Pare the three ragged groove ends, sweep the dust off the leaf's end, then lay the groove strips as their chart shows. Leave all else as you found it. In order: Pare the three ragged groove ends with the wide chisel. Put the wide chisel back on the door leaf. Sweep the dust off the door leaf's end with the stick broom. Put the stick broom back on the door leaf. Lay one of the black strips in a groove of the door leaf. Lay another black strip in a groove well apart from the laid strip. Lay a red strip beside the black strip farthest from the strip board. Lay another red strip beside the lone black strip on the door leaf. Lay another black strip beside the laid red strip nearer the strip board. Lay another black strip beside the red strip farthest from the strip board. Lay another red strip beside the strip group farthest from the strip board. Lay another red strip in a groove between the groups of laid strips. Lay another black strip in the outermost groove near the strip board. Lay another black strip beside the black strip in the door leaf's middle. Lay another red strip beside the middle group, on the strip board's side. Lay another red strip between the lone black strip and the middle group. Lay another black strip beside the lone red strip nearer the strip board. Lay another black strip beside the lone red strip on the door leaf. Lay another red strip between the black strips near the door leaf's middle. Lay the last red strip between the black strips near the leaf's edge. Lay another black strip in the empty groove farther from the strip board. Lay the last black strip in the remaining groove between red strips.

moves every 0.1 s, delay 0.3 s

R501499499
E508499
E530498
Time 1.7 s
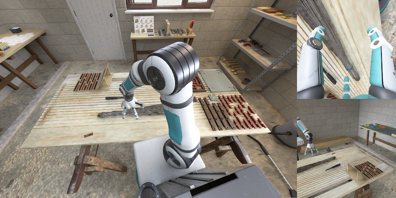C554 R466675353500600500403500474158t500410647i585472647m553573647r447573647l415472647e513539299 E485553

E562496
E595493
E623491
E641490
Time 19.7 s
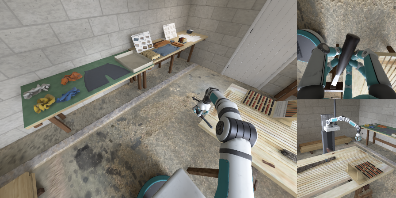C549 R615692377500600500599500484028t500469645i521503641m509511638r496520642l473489644e580594288 E553548

Rt502527485 B499515500
Rt502527485 B499512499
Rt502527485 B499508499
Rt502527485 B500504500
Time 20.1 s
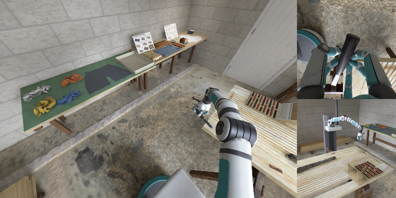C549 R616692377500600500599500484028t500469645i521503641m509511638r496520642l473489644e581594287 E553548

Rt502527485 B502503500
Rt502527485 B509508500
Rt502527485 B519516499
Rt502527485 B529524498
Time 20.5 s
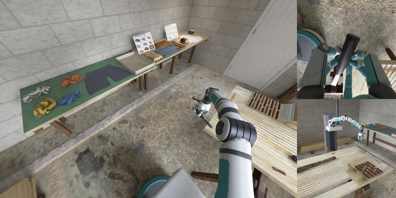C549 R616692377500600500599500484028t500469645i521503641m509511638r496520642l473489644e581594287 E553548

Rt502527485 B536531497
Rt502527485 B542536497
Rt502527485 B545538497
Rt502527485 B545538497
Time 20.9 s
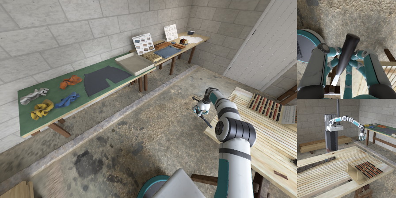C549 R615692378500600500599500484028t500469645i521503641m509511638r496520642l473489644e581595289 E553548

Rt502527485 B543537497
Rt502527485 B539533497
Rt502527485 B533527498
Rt502527485 B524521498
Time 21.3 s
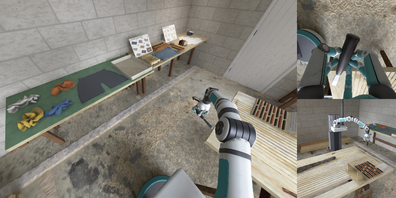C549 R615692377500600500599500484028t500469645i521503641m509511638r496520642l473489644e580594287 E553548

Rt502527485 B514513499
Rt502527485
Rt502527485 B501500500
Rt502527485 B501500500
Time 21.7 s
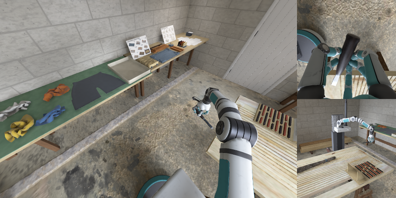C549 R615692376500600500599500484028t500469645i521503641m509511638r496520642l473489644e581593287 E553548

Rt502527485 B502502500
Rt502527485 B503503500
Rt502527485 B504503500
Rt502527485m490484486 B505504500
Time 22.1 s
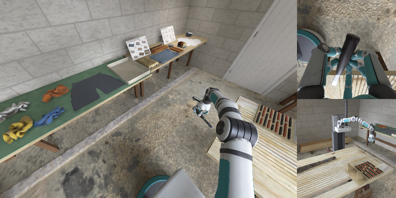C549 R615691377500600500599500484028t500469645i521503641m509511638r496520642l473489644e581594288 E553548

Rt502527485 B505504499
Rt502527485 B505505499
Rt502527485 B506505500
Rt502527485 B507506500
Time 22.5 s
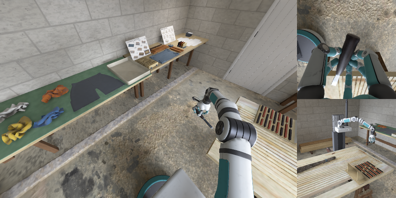C549 R615692377500600500599500484028t500469645i521503641m509511638r496520642l473489644e581594287 E553548

Rt502527485 B507506499
Rt502527485 B507506499
Rt502527485 B508507500
Rt502527485 B508507500
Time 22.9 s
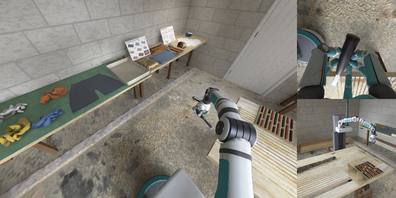C549 R615692377500600500599500484028t500469645i521503641m508512638r496520642l473489644e581594287 E553548

Rt502527485 B508507499
Rt502527485 B508507499
Rt502527485 B508507499
Rt502527485 B508507500
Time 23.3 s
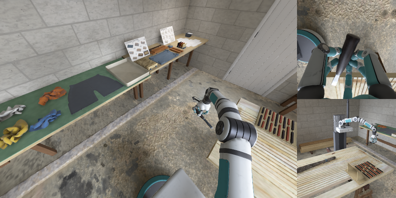C549 R615692377500600500599500484028t500469645i521503641m508512638r496520642l473489644e581594287 E553548

Rt502527485 B508507500
Rt502527485 B508506499
Rt502527485 B507506499
Rt502527485 B507506500
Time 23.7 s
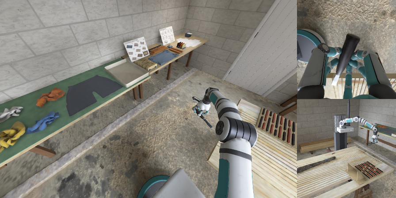C549 R615692377500600500599500484028t500469645i521503641m508512638r496520642l473489644e581594287 E553548

Rt502527485 B506505500
Rt502527485 B506505499
Rt502527485 B505505499
Rt502527485 B505504500
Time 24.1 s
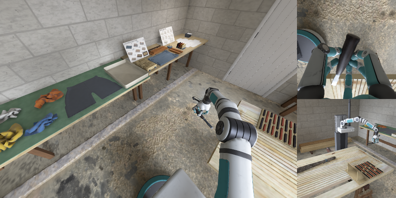C549 R615692377500600500599500484028t500469645i521503641m508512638r496520642l473489644e581594287 E553548

Rt502527485 B504503500
Rt502527485 B503503500
Rt502527485 B502502500
Rt502527485 B502501500
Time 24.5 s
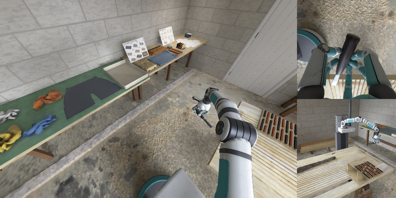C549 R615692377500600500599500484028t500469645i521503641m508512638r496520642l473489644e581594287 E553548

Rt502527485
Rt502527485
Rt502527485
Rt502527485 B501501500
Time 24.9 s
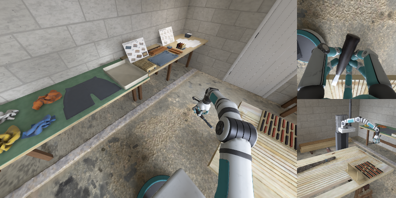C549 R615692377500600500599500484028t500469645i521503641m508512638r496520642l473489644e581594287 E553548

Rt502527485
Rt502527485
Rt502527485 B501501500
Rt502527485i483478494 B502502500
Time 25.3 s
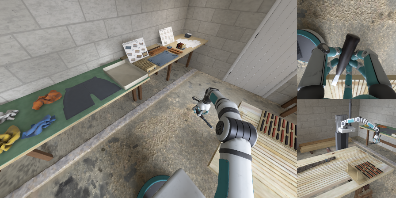C549 R615692377500600500599500484028t500469645i521503641m508512638r496520642l473489644e581594288 E553548

Rt502527485 B502502500
Rt502527485 B502502500
Rt502527485 B502502499
Rt502527485 B503502499
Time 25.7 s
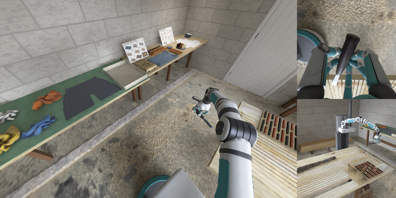C549 R615692377500600500599500484028t500469645i521503641m508512638r496520642l473489644e581594288 E553548

Rt502527485 B503502500
Rt502527485 B503503500
Rt502527485 B503503500
Rt502527485 B503503500
